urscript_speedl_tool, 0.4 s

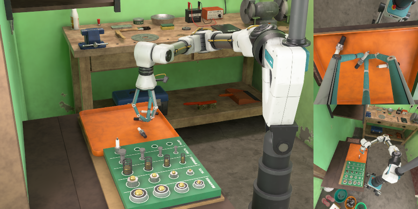R -45 785 1579, 0 100 0, -28 0 -96, 6, tips 0 -13 198, 5 6 196, -5 6 197. Base. Camera 825, 0 41 91, 100 1 0

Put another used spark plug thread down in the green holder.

speedl(in_tool([0.002, 0.000, -0.024, 0.00, 0.00, 0.00]), a=5)
rq_move(255)
set_thumb([0.000, 0.000, 0.000])
set_index([0.001, -0.003, 0.000])
set_middle([-0.003, -0.003, -0.002])
set_base([0.000, 0.000, 0.000])
